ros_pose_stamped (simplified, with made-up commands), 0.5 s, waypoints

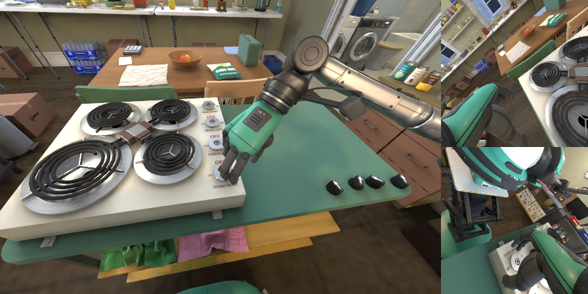R 385 -111 912, 5 3 -100, -54 84 0, 60, tips 14 9 125, 24 84 126, 7 84 126, -10 40 66, -21 39 59. L 517 380 1024, 0 0 -100, -100 0 0, 96, tips 15 12 123, 21 -106 124, 4 -106 125, -13 -107 122, -28 -104 102. Base. Head -10 33. Camera 193 -15 1193, 67 -15 -73, -17 -98 4
right_pose: {position: {x: 0.3851, y: -0.1108, z: 0.9123}, orientation: {x: -0.280, y: 0.960, z: 0.010, w: 0.027}}
right_gripper: {position: 0.0599}
right_thumb: {thumb_x: 0.0145, thumb_y: 0.0094, thumb_z: 0.1245}
right_index: {index_x: 0.0242, index_y: 0.0844, index_z: 0.1257}
right_middle: {middle_x: 0.0066, middle_y: 0.0842, middle_z: 0.1255}
right_ring: {ring_x: -0.0095, ring_y: 0.0403, ring_z: 0.0657}
right_little: {little_x: -0.0211, little_y: 0.0388, little_z: 0.0591}
left_pose: {position: {x: 0.5172, y: 0.3803, z: 1.0238}, orientation: {x: 0.707, y: -0.707, z: -0.001, w: 0.002}}
left_gripper: {position: 0.0960}
left_thumb: {thumb_x: 0.0150, thumb_y: 0.0120, thumb_z: 0.1231}
left_index: {index_x: 0.0211, index_y: -0.1057, index_z: 0.1242}
left_middle: {middle_x: 0.0040, middle_y: -0.1062, middle_z: 0.1253}
left_ring: {ring_x: -0.0125, ring_y: -0.1069, ring_z: 0.1215}
left_little: {little_x: -0.0281, little_y: -0.1044, little_z: 0.1022}
base: {forward: 0.0000, left: 0.0000, turn_left: 0.000}
head: {pan: -0.174, tilt: 0.576}

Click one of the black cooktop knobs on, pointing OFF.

right_pose: {position: {x: 0.3454, y: -0.3018, z: 0.8810}, orientation: {x: -0.119, y: 0.984, z: 0.023, w: 0.130}}
right_gripper: {position: 0.0602}
right_thumb: {thumb_x: 0.0146, thumb_y: 0.0087, thumb_z: 0.1246}
right_index: {index_x: 0.0242, index_y: 0.0845, index_z: 0.1257}
right_middle: {middle_x: 0.0065, middle_y: 0.0844, middle_z: 0.1256}
right_ring: {ring_x: -0.0096, ring_y: 0.0404, ring_z: 0.0659}
right_little: {little_x: -0.0208, little_y: 0.0388, little_z: 0.0590}
left_pose: {position: {x: 0.5167, y: 0.3799, z: 1.0239}, orientation: {x: 0.707, y: -0.707, z: -0.001, w: 0.001}}
base: {forward: 0.0000, left: -0.0002, turn_left: 0.000}
